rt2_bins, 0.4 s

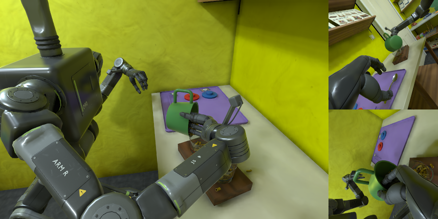R 416 -54 211, -78 62 3, 53 69 -50, 0, tips 16 38 124, 21 52 126, 5 49 124, -13 50 121, -28 59 109. L 223 328 154, 38 -43 -82, -55 61 -57, 52, tips 15 -13 125, 24 -80 125, 6 -80 125, -10 -40 66, -21 -39 60. Base. Camera 364 -582 541, -3 87 -50, 100 -1 -8

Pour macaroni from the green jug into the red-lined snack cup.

0 129 128 128 128 128 128 254 128 128 128 128 128 128 128 128 128 128 128 128 128 128 128 128 128 128 128 128 128 118 128 128 128 128 128 128 128 128 128 128 128 128 128 128 128 128 128 128
